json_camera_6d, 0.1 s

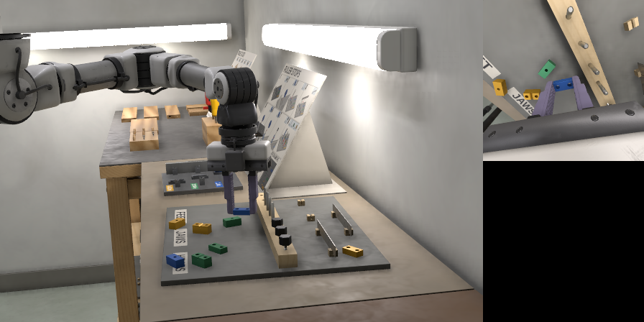R 1 85 1285, 5 98 21, 98 -1 -21, 31. Base. Camera 404, -5 -98 -21
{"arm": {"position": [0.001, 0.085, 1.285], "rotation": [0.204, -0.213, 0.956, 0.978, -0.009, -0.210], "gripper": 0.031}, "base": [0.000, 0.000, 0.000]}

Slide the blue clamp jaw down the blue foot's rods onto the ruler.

{"arm": {"position": [-0.007, 0.065, 1.337], "rotation": [0.160, -0.212, 0.964, 0.986, -0.019, -0.168], "gripper": 0.001}, "base": [0.000, 0.000, 0.000]}
